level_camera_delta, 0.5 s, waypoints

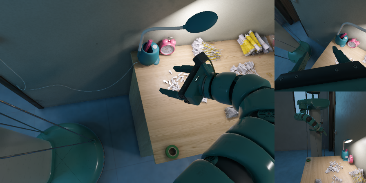R 158 500 244, -54 72 43, 53 -11 84, 80. Camera 842, 9 92 37, 100 -10 0

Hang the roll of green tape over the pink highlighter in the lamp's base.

R579437338518542533500
